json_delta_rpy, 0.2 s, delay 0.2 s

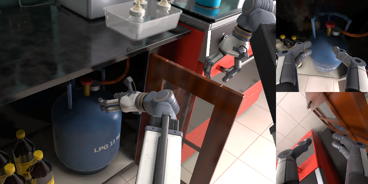R 662 -82 710, -2 24 -97, -14 96 24, 52, tips 0 -35 146, 12 34 146, -12 34 146. L 638 273 592, 58 69 -43, 76 -65 -3, 51, tips 0 34 146, 12 -34 147, -12 -34 147. Camera -130 227 1174, 82 -5 -58, 1 -100 10

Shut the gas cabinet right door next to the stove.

{"right": {"position": {"x": -17.8, "y": 12.4, "z": -1.2}, "rotation": {"roll": 0.4, "pitch": -0.7, "yaw": 0.5}}, "left": {"position": {"x": -26.6, "y": -11.6, "z": 37.1}, "rotation": {"roll": -2.4, "pitch": 4.1, "yaw": 0.4}, "grip": 0.50, "thumb": {"thumb_x": 0.0, "thumb_y": 7.5, "thumb_z": 0.0}, "index": {"index_x": 0.0, "index_y": -8.5, "index_z": 0.5}, "middle": {"middle_x": 0.0, "middle_y": -8.5, "middle_z": 0.5}}}
